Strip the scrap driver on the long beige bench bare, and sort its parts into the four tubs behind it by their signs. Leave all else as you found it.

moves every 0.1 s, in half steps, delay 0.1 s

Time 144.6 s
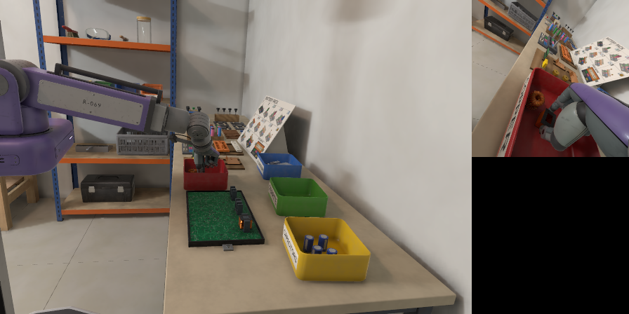C517 R476598511500600500519500598007t515527622i515566623m507532571r492528565l483531557e451543478

R499500498t500499500i500499500r500499500
R499502498502498499500i500501500r500500501
Rr500501500
R499496498500500500500t500501499i500501500r500500499
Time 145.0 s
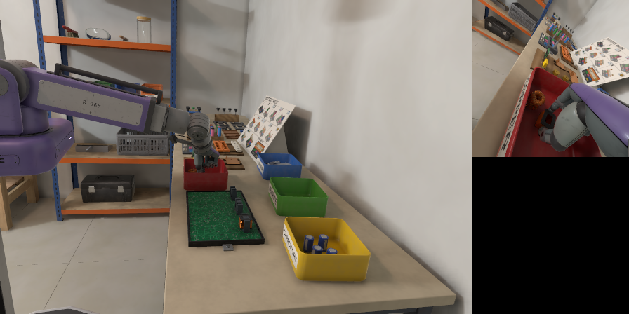C517 R476599511500600500518500598011t514524622i515567623m507532571r492528566l483531557e451543478

R499490498t500500499i500501500r500500499
R499476498t500496500i500505500m500500501r499500500l500500501
R503460497500502500500t500493500i500510500m500500506r500500503l500499505
R518442480500514500500t501494500m500502510r499503506l500500508
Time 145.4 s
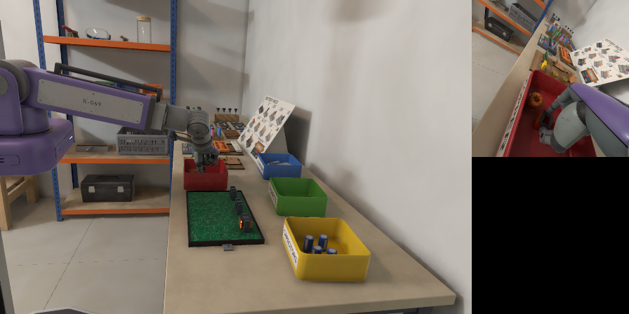C517 R476595511500600500519500598014t514522622i515571623m507532571r492528566l483531558e451541478

R537436459500528500500t501497500i500504500r500502506l500501506
R557450438500534500500r500501505l500501504
R569470422500536500500i500499500m499501503r500500505l500501502
R575488413500536500500t500501500m499501503r500501503l500501502
